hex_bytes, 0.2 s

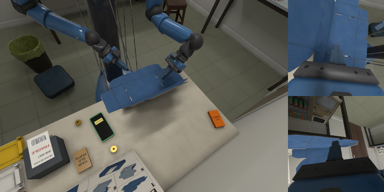R -71 617 541, 72 65 -24, 31 1 95, 0. L 138 576 454, -53 79 -30, -49 0 87, 0. Base. Camera 1453, 6 87 50, 100 -6 0

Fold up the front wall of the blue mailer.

94785087E7AE8277B6FFF9888D59DB80260A7FEFC5800800800
